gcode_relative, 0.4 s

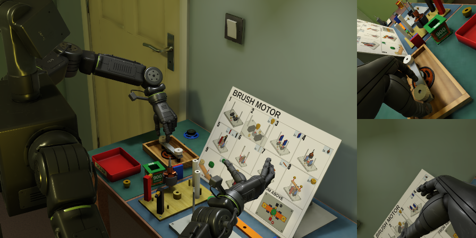R 505 -220 250, 43 89 16, 90 -43 1, 81, tips 13 -10 103, 18 89 104, 3 90 105, -11 90 102, -24 88 86. L 524 305 58, 0 0 -100, -11 99 0, 30, tips 13 -10 105, 13 -69 105, 5 -37 63, -8 -34 55, -18 -33 50. Base. Camera -99 -1059 884, 40 80 -45, 90 -45 0

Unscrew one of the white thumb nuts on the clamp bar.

T2 G91 G1 X-0.5 Y0.2 Z-0.4 A-0.1 B0.0 C-0.9 S30.1
